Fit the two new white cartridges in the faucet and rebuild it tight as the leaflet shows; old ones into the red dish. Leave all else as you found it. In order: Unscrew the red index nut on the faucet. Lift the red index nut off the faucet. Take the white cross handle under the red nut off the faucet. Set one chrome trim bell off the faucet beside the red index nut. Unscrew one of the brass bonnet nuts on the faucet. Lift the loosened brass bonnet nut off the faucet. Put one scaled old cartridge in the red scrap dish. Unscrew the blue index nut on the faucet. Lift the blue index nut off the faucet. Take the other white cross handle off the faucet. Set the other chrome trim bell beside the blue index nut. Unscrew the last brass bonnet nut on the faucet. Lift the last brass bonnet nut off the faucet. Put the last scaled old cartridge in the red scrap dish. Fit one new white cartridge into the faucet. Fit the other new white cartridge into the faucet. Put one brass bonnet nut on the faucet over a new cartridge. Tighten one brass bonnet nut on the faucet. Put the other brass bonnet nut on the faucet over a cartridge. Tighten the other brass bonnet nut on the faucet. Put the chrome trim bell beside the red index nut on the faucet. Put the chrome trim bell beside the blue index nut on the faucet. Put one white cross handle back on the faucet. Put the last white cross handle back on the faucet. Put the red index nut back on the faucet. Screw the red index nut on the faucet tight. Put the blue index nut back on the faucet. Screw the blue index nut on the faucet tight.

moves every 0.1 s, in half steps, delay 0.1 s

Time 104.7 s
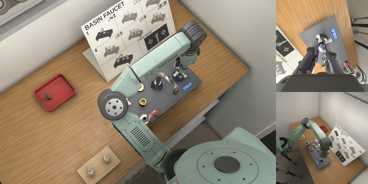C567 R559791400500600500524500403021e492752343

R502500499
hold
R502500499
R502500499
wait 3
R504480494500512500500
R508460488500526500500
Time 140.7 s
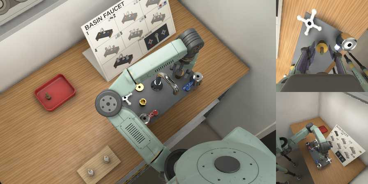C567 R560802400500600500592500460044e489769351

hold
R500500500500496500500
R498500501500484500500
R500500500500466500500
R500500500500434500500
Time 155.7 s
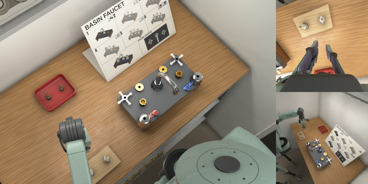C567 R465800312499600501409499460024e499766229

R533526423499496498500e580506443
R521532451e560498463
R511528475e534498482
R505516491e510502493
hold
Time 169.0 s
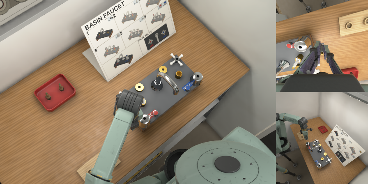C567 R508797345500600499410500455009e479757262

R511484614e465486629
R506484614e476490625
R506484614e480502628
R510484617e490502626
R519486612503502501500e503494617
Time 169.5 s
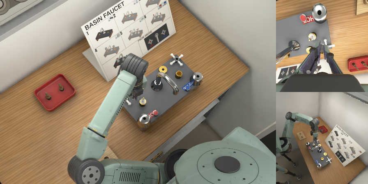C567 R511793374501600499410500456009e473754295

R529484610e510504623
R545482603e519502619
R563484588500500500500e532490604
R581482566e540480587
R599484543e535496585
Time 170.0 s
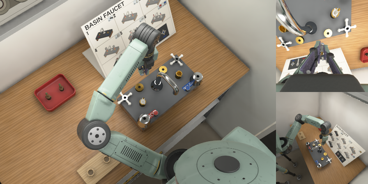C567 R525788397500600499410500457009e480752324

R609486520503502501500e533500571
R612492504e534494559
R615500496e536504563
R613512492e536508565
R588528495
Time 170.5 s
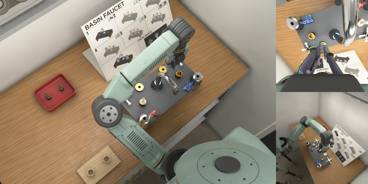C567 R553787399499600500409499458009e490753341

R554538497
R522534499
R504520500
hold
hold
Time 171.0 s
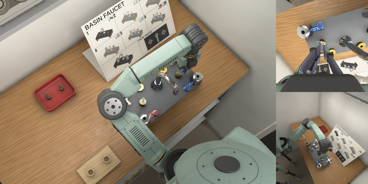C567 R560793398500600500409500458009e491754344

hold
R500502500
R500506500
R498516501
R498526501
R500530500
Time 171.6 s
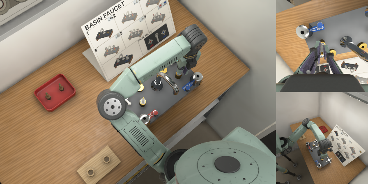C567 R560796398500600500409500458009e491755344

R502528499
R500518500
hold
hold
R500502500500502500515
hold
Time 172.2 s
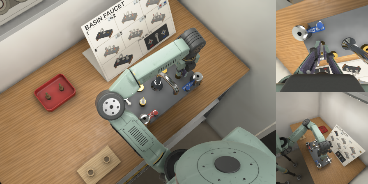C567 R560800398500600500409500458009e490757345

R500502500500500500500
hold
hold
hold
hold
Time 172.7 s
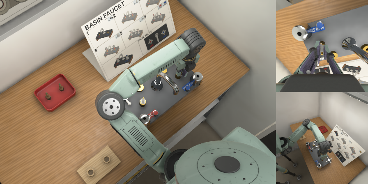C567 R560800398500600500409500458015e490757345

hold
hold
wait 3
R496484506500496500521
R490472516500492500500
R474480539500486500500
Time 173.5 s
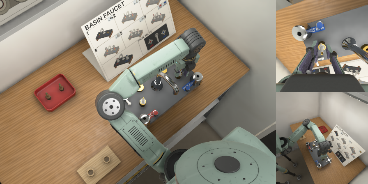C567 R560798399500600500410500456026e490755344

R454502554500480500500
R433518537500476500500
R425524508500476500500
R442526494501478502500e468516469
R466528494501482502500
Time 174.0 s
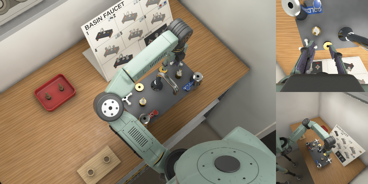C567 R546800406500600500420500440045e486758340

R488520497500490500500
hold
hold
hold
R500512500
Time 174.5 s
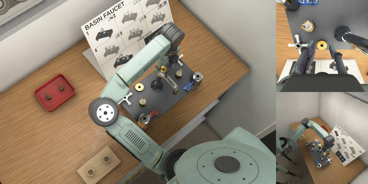C567 R543803406500600500423500436045e484759339

R500524500
R500528500
R500524500
R500514500
hold
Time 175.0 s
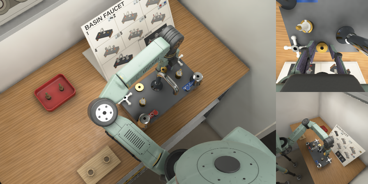C567 R543809406500600500423500436045e483761339

hold
R500500500
hold
hold
R500500500500500500479
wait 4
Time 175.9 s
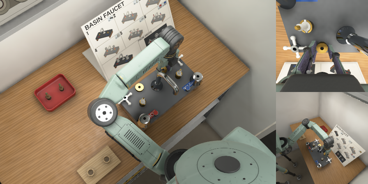C567 R543809406500600500423500436034e483761339

hold
hold
hold
R500490500500494500500
R500474500500482500500
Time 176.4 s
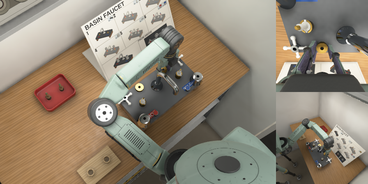C567 R543809406500600500424500436034e484761339

R506450499500462500500e511486504
R515428495500440500500e518476505
R533420489500426500500e524474513
R553424480500422500500e532466516
R565446474498422501500e531480523
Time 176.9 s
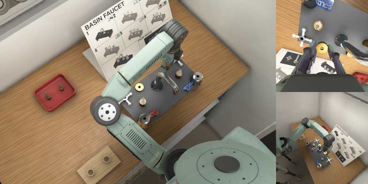C567 R548793404500600500460501408034e488754341

R567476474498422501500e530476517
R551506481500438500500e520480506
R526522490500462500500
R507526497499484498500
hold
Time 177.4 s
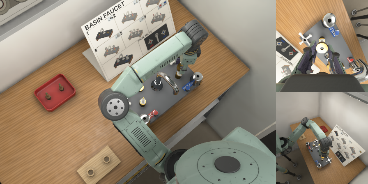C567 R560791399499600500510500401034e493751343

hold
hold
hold
R501504502
R501508502
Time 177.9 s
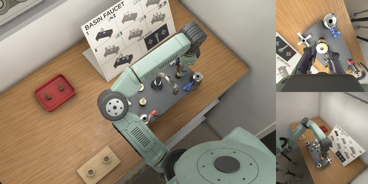C567 R560793400500600500511500401034e492751343

R500518500
R500526500
R500532500
R498532501
R498530501
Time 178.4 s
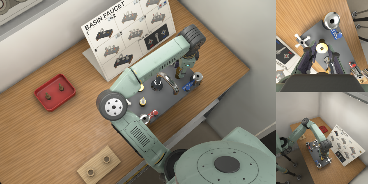C567 R560799400500600500511500401034e491753343

R499528498
R500518500
R500506500
hold
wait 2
R500504500500504500500
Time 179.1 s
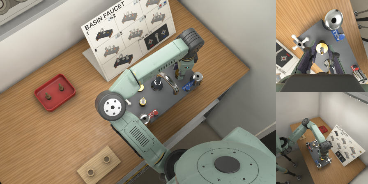C567 R560802400500600500511500401034e490755343

R500504500500516500500
R500504500500534500500
R500504500500566500500e491536519
R500504500500598500500
R500504500500614500500
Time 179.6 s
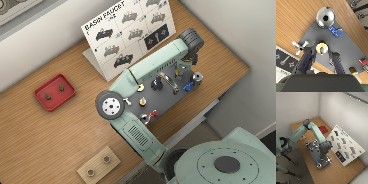C567 R560802400500600500469500405034e489760347

R500504500500618500500
R500504500500618500500e497534517
R500504500500620500500e498520510
R500504500500618500500e499498498
R500504500500618500500
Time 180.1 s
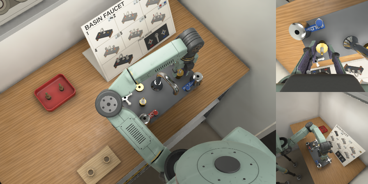C567 R560802400500600500402500479034e489766350

R500504500500618500500e497502497
R499504498500616500500
R499504498500616500500e498498496
R499504498500618500500e498498496
R499504498500616500500e497494495
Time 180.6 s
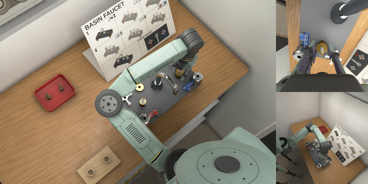C567 R560802400500600500431500573034e489767350

R498504501500618500500e499506503
R497504499500618500500e500502500
R498504501500620500500e499508503
R498504501500620500500e500500500
R498504501500618500500e498496496
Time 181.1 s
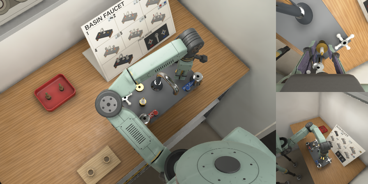C567 R560803400500600500527500596034e489767350

R498504501500618500500e499498498
R498504501500618500500e500500500
R498504501500618500500e499506503
R498504501500618500500e498504501
R498504501500616500500e498506501
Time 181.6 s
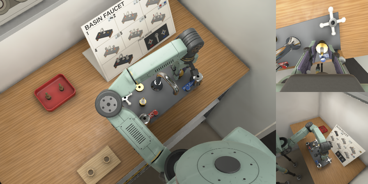C567 R560803400500600500596500527034e489767350

R500504500500620500500e500494496
R500504500500618500500e498506501
R500504500502610499500
R500504500500572500500
R500504500500532500500
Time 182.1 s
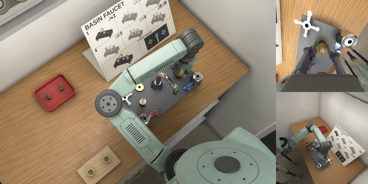C567 R560803400500600500580500440034e489770352

hold
hold
R500504500500498500510
R500504500500496500509
R500502500500484500500
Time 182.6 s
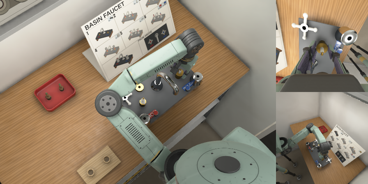C567 R560803400500600500579500439041e488770352

R500500500500466500500
R500498500500436500500
R498500501500408500500
R500500500500392500500
R500500500500386500500e504448472
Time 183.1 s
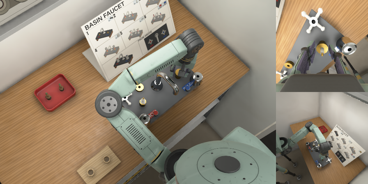C567 R560803400500600500600500495043e489764348

R500498500500386500500e504464480
R500498500500388500500e501482488
R500500500500388500500e499498498
R500500500500390500500e497496495
R500500500500386500500e498504501
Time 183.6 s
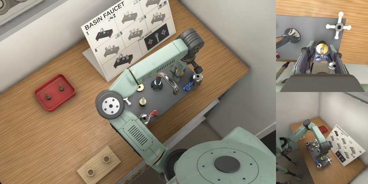C567 R560803400500600500558500581043e489758346

R500500500500388500500e500502500
R500500500500388500500e498504501
R500498500500390500500e497508503
R500500500500390500500e501500502
R500500500500388500500e499498498
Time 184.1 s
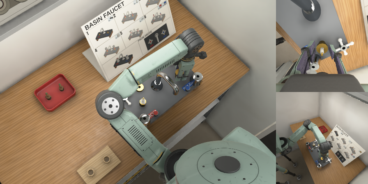C567 R560803400500600500465500594043e489759346

R500500500500386500500e500494496
R500500500500388500500e498504501
R500500500500386500500e500500500
R500500500500388500500e499504503
R500500500500388500500e501494497
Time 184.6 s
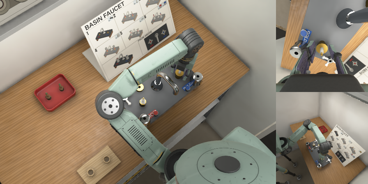C567 R560803400500600500402500521043e489759346

R500500500500388500500e502498499
R500498500500390500500e501502502
R500498500500388500500e500500500
R500500500500388500500e499504503
R500500500500388500500e501494497
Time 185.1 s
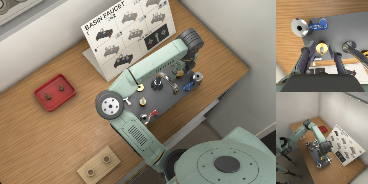C567 R560803400500600500430500429043e489759346

R500500500500390500500e500500500
R500500500500388500500e504488494
R500500500500386500500e506480489
R500498500500394500500e504488494
R500500500499432498500
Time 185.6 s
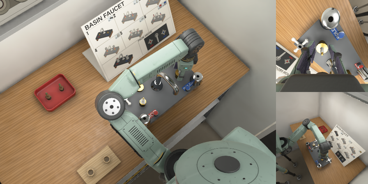C567 R560803400500600500519501402043e490756344

R500502500499472498500
hold
hold
R500500500500502500481
R500500500500504500500
R500500500500516500500
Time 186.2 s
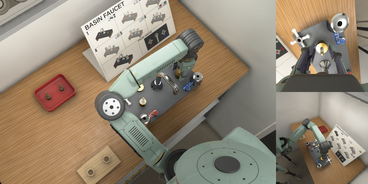C567 R560803400500600500530500405042e490756344

R500500500500534500500
R500500500500564500500e496532520
R500500500500594500500
R500500500500610500500
R500500500500612500500
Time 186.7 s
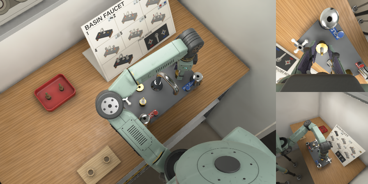C567 R560803400500600500478500403034e489764348

R500500500500610500500e499520512
R500500500500612500500
R500500500500612500500e499498498
R500500500500612500500e500494496
R500500500500614500500e499490494
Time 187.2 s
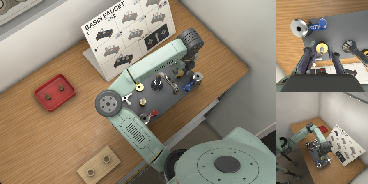C567 R560803400500600500406500465034e489767350

R500500500500612500500e498504501
R500500500500612500500e499498498
R500500500500614500500e498504501
R500500500500614500500e499498498
R500500500500614500500e498504501
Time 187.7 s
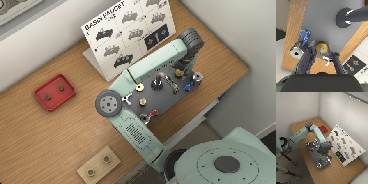C567 R560803400500600500419500559034e489767350

R500500500500612500500e499498498
R499500498500612500500e498504501
R499500498500612500500e499500498
R499500498500612500500e498506501
R499500498500612500500e499498498
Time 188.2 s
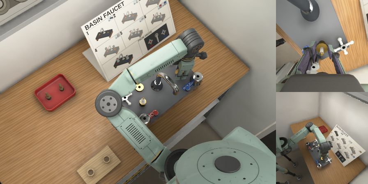C567 R560803400500600500505500600034e489767350

R499500498500614500500e500500500
R499500498500610500500e499498498
R499500498500612500500e500494496
R499500498500614500500e499498498
R499500498500612500500e499498498
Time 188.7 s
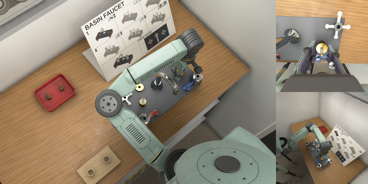C567 R560803400500600500587500550034e489767350

R499500498500612500500e500500500
R497500499500612500500e499500498
R497500499500612500500e499508503
R497500499500604500500
R498500501500568500500
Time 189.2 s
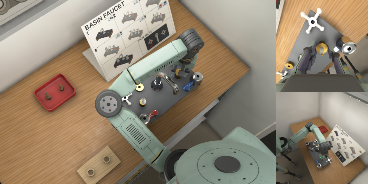C567 R560803400500600500590500456034e488769351

R498500501500530500500
hold
hold
R498500501500498500510
R498500501500494500500
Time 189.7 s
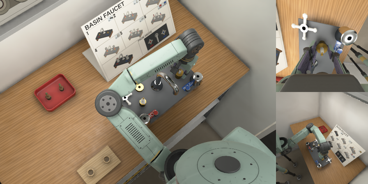C567 R560803400500600500578500437034e489770352

R498500501500482500500e498486492
R500500500500466500500
R499500498500434500500
R500500500500406500500
R500498500500392500500
